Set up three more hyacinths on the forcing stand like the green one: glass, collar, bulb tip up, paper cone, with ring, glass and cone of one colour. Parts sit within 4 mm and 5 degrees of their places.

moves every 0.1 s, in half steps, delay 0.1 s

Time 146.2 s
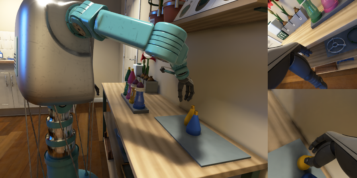C514 R570554439500600500583500556028t516526625i522569626m504568625e522492358 L420586540500600500423500436096t515512623i521394624m504394625e331521515

R512500494
R528502486
R548506476e503492502
R559512472e505494506
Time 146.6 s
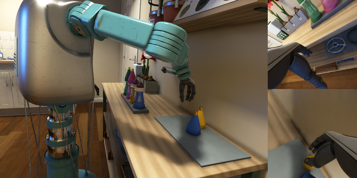C514 R574555437500600500583500556028t516526625i522569626m504568625e523492359 L420586540500600500423500436096t515512623i521394624m504394625e331521515

R553520473
R537530481t499504500i499496500m501497500
R518532489t499507500i499494500m501495500
R505528496i500493500m500495500
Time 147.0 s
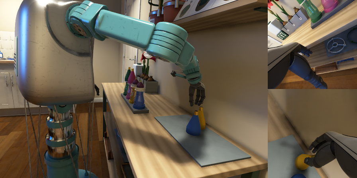C514 R583560432500600500583500556025t515527625i521567626m504567625e523493361 L420586540500600500423500436096t515512623i521394624m504394625e331521515

R500516500t500505500i500493500m500495500
Rt500505500i500493500m500495500
Rt500505500i500493500m500495500
R500500500t500505500i500493500m500495500
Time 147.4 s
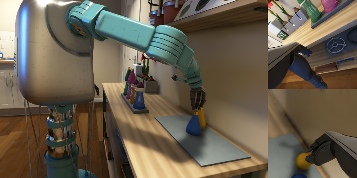C514 R584563432500600500583500556012t515533625i521559626m504561625e523494361 L420586540500600500423500436096t515512623i521394624m504394625e331521515

Rt500505500i500493499m500495500
Rt500505500m500495500
Rt500505500m500494500
Rt500503499m500499499
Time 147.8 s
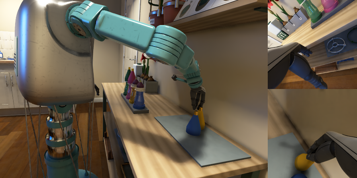C514 R584563432500600500583500556000t515539625i521551626m504555626e523494361 L420586540500600500423500436096t515512623i521394624m504394625e331521515

Rt501507498i500495499m500499499
Rt501505498i500496499
hold
Rt500500499i500502500m500503501
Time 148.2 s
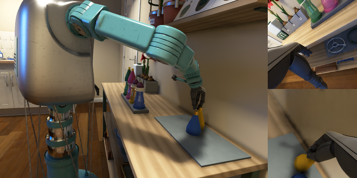C514 R584563432500600500583500556000t515541624i521550626m504553625e523494361 L420586540500600500423500436096t515512623i521394624m504394625e331521515

Rt501491500i501512501m500510501
Rt501485500i500518501m500515500
Rt500485500i500517500m500513500
Ri499511499
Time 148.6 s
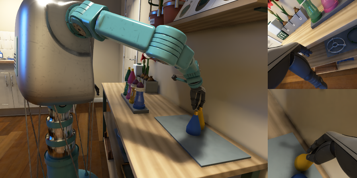C514 R584563432500600500583500556017t515531624i522562626m504564625e523494361 L420586540500600500423500436096t515512623i521394624m504394625e331521515

Rt500496500
hold
hold
hold
hold
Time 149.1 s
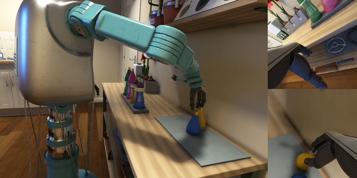C514 R584563432500600500583500556030t515524624i521569625m504569625e523494361 L420586540500600500423500436096t515512623i521394624m504394625e331521515

hold
R508500499
R517500498
R519500495
R517500491
R515500486
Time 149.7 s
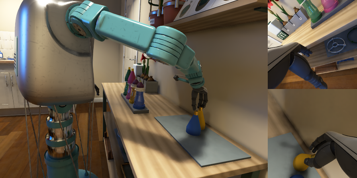C514 R587563431500600500583500556030t515524624i521569625m504569625e524494362 L420586540500600500423500436096t515512623i521394624m504394625e331521515

R514500485
R508500489
hold
hold
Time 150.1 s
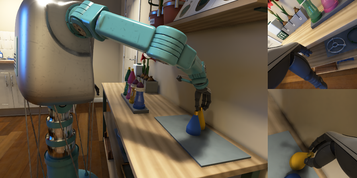C514 R589563429500600500583500556030t515524624i521569625m504569625e524494362 L420586540500600500423500436096t515512623i521394624m504394625e331521515

Rt500504500i500497500m500497500
Rt500506500i500495500m500495500
Rt500506500i500495500m500495500
Rt500505500i500495500m500495500
Rt500504500i500495500m500495500
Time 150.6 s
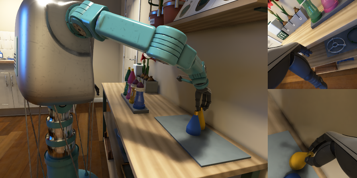C514 R589563429500600500583500556020t515530624i521564626m504564625e524494362 L420586540500600500423500436096t515512623i521394624m504394625e331521515

Rt500504500i500494500m500495500
Rt500505500i500494500m500495500
Rt500500499i500499500m500494500
Rt500502499i500498499m500499499
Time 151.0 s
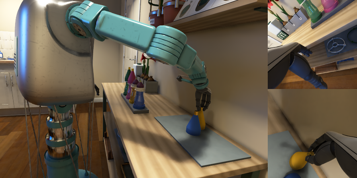C514 R589563429500600500583500556012t515532625i521559626m504559626e524494362 L420586540500600500423500436096t515512623i521394624m504394625e331521515

Rt500507498i500496498m500499499
Rm500500499
Ri500496499
Rm500498499
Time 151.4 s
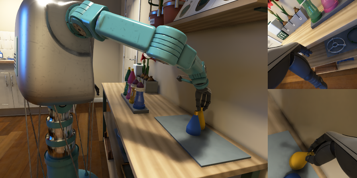C514 R589563429500600500583500556011t515533624i521559625m504559625e524494362 L420586540500600500423500436096t515512623i521394624m504394625e331521515

hold
hold
R498476503
R492452507
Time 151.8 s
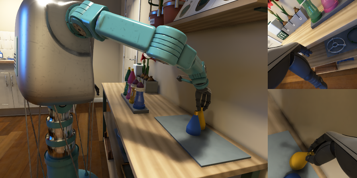C514 R589562429500600500583500556011t515533624i521559626m504559625e524493361 L420586540500600500423500436096t515512623i521394624m504394625e331521515

R476432525500498500500t501506498
R457424543500494500500
R444424558500492500500t501507498i500495498
R436434564499492502500
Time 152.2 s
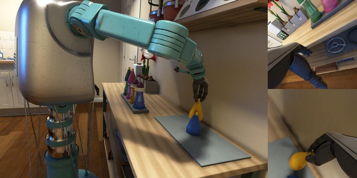C514 R583548435501600500581499558011t515533624i521559626m504559625e524489360 L420586540500600500423500436096t515512623i521394624m504394625e331521515

R431442571499490502500
R428448571500490500500i499495499e513494525
R424452570500490500500
R421454571500490500500
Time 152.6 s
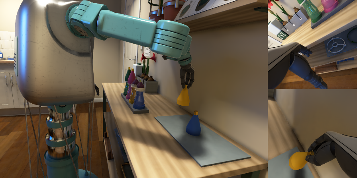C514 R568536450501600500577499563010t515533624i521559626m504559625e527488365 L420586540500600500423500436096t515512623i521394624m504394625e331521515

R421456571500490503500
R423456572500490503500
R420458572500490500500
R420460572500490500500
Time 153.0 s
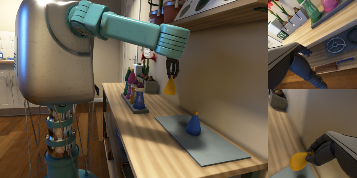C514 R553527463500600500573500568010t515533624i521559626m504559625e530489374 L420586540500600500423500436096t515512623i521394624m504394625e331521515

R420462572500490500500e516494578
R421462571500490500500
R418462571499490502500
R418464571500490503500
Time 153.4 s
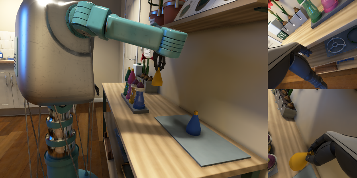C514 R534518480501600500567500574010t515533624i521559626m504559625e533489395 L420586540500600500423500436096t515512623i521394624m504394625e331522515

R417466573502490501500
R417470573500490500500
R420478570500490500500
R428488566500492500500e478486581
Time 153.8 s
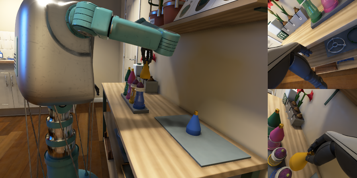C514 R517511495500600500562500578010t515533624i521559626m504559625e531487415 L420586540500600500423500436096t515512623i521394624m504394625e331521515

R447504547500494500500
R468516529502496501500
R487516510502498501500
R498506503
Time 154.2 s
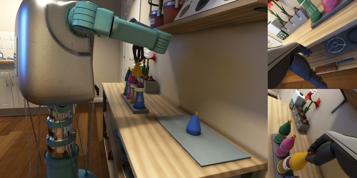C514 R507512504500600500559501581010t515533624i521559626m504559625e528487424 L420586540500600500423500436096t515512623i521394624m504394625e331521515

hold
hold
hold
R500516497504500498500
R500534497508500499500
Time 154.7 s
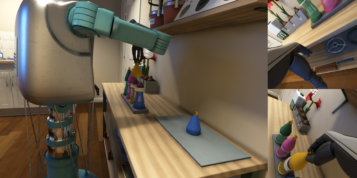C514 R507513504500600500559500581010t515533624i521559626m504559625e528488423 L420586540500600500423500436096t515512623i521394624m504394625e331521515

R500552497508500499500
R500558497
R500550500
R500536500
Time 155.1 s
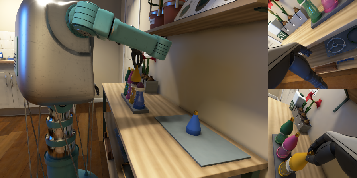C514 R507524504501600505559496581010t515533624i521559626m504559625e527495419 L420586540500600500423500436096t515512623i521394624m504394625e331521515

R500526500
R501522498
R500512500
R500504500
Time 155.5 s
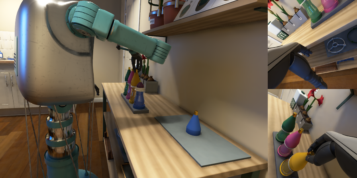C514 R507529504501600505559496581010t515533624i521559626m504559625e527497418 L420586540500600500423500436096t515512623i521394624m504394625e331521515

hold
R500500500
hold
Rt501504499i500497499
R500502500t501500500i500499500m500499500
Rt500499500i500501500m500501500
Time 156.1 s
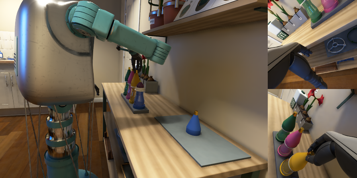C514 R507529504501600505559496581011t515533624i521559626m504559625e527497418 L420586540500600500423500436096t515512623i521394624m504394625e331521515

Rt500498500i500502500m500502500
Rt500498500i500503500m500503500
Rt500497500i500503500m500504500
Rt500494500i500508500m500508500
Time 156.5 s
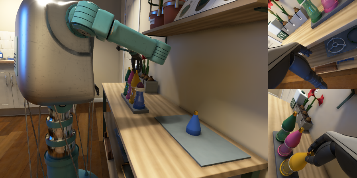C514 R507530504501600505559496581016t515531624i521562626m504561625e527497418 L420586540500600500423500436096t515512623i521394624m504394625e331521515

Rt500495500
R500490500
R501474498
R511466486500502500500
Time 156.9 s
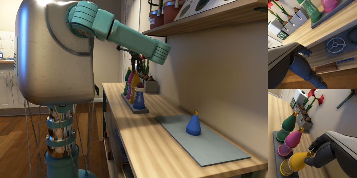C514 R507528504501600505559496581028t515526624i521569626m504568625e527496418 L420586540500600500423500436096t515512623i521394624m504394625e331521515

R528474466500506500500i500500499e517480468
R546488442500510500500
R560504425500512500500
R569516416497514500500
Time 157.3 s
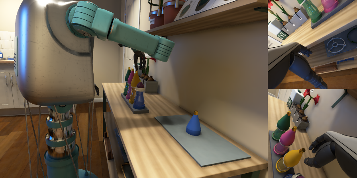C514 R514524495501600505563495578028t515525624i521569625m504568625e531494407 L420586540500600500423500436096t515512623i521394624m504394625e331521515

R570522415497516500500
R568524414497516500500e502492398
R568526414497514500500e496488396
R568526414499514502500e489486402
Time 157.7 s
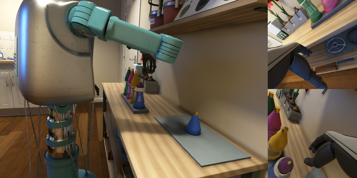C514 R528528477501600503571497570028t515525624i521569625m504568625e531493385 L420586540500600500423500436096t515512623i521394624m504394625e331521515

R567528415500514500500e484486405
R567528415498514499500
R567528415497514500500
R565528414499516502500
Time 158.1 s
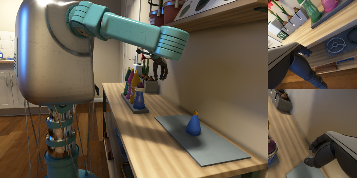C514 R543534459501600502578497563028t515525624i521569625m504568625e527490366 L420586540500600500423500436096t515512623i521394624m504394625e331521515

R567528415499516502500
R567530415497514500500
R567530415498514499500
R565532414500514500500
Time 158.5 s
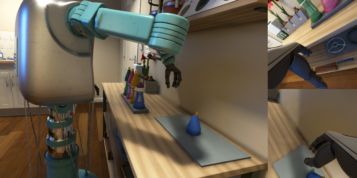C514 R557540440501600501584499554028t515525624i521569625m504568625e521485353 L420586540500600500423500436096t515512623i521394624m504394625e331521515

R565532414499514502500
R564536416497514500500
R563540420498514499500
R551540433500512500500
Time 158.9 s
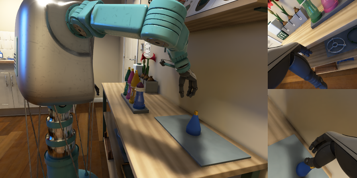C514 R570548422500600500589500545028t515525624i521569625m504568625e517481347 L420586540500600500423500436096t515512623i521394624m504394625e331521515

R534538455500508500500
R518528476
R507514490498502499500
hold
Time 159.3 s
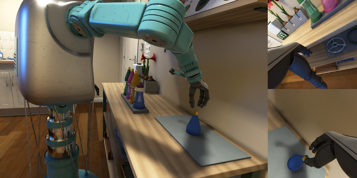C514 R577554414500600500591500541028t515525624i521569625m504568625e516482346 L420586540500600500423500436096t515512623i521394624m504394625e331521515

hold
hold
R500518503
R500534500t500503500i500499500m500497500
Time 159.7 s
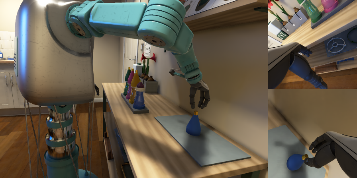C514 R577555414501600500591499541028t515525624i521569625m504568625e517482347 L420586540500600500423500436096t515512623i521394624m504394625e331521515

R500540500t500505500i500497500m500495500
R500532500t500505500m500495500
R500518500t500505500i500497500m500495500
Rt500504500i500497500m500495500
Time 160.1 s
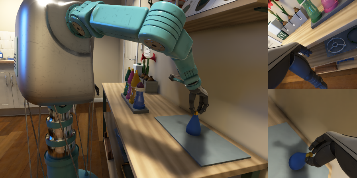C514 R577562414500600500591500541020t515530624i521566625m504564625e517485348 L420586540500600500423500436096t515512623i521394624m504394625e331521515

R500502500t500504500i500497500m500495500
Rt500504500i500496501m500495500
Rt499500500m500497500
Ri500495500m500500499
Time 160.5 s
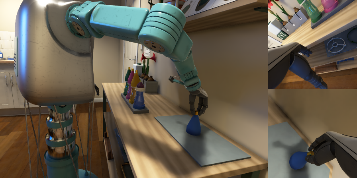C514 R577563414501600500591499541012t516533625i521562626m504559626e517485348 L420586540500600500423500436096t515512623i521394624m504394625e331521515

Ri500493499
Ri500493500
Rt500504499i500498499m500498500
R499492502t501509498i499498499m500497500
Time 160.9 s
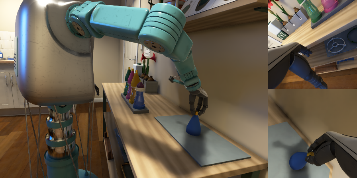C514 R577562414501600500591500541012t515531625i522557626m504559625e517485348 L420586540500600500423500436096t515512623i521394624m504394625e331521515

R496476505
R485456516502498501500i499497499
R469442534502494501500t501505499
R454434551500492500500
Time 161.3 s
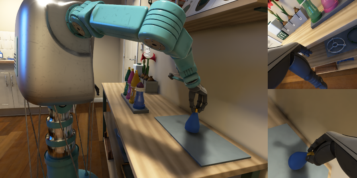C514 R575556416500600500591500541010t515533625i521559626m504559626e517482347 L420586540500600500423500436096t515512623i521394624m504394625e331521515

R444434560499490502500
R440434565499490502500e512494514
R436436567500490500500t500507498
R436438567500490500500i500495499m501497499
